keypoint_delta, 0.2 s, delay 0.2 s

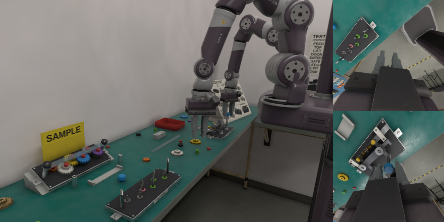R 367 340 1348, 0 100 0, 89 0 45, 37. L 121 274 788, 0 100 0, 99 0 15, 23. Base. Camera 450, 1 24 97, 100 -4 0

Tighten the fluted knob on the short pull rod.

R500500500544499471458499532 L500500500500500500500500500 B500500500
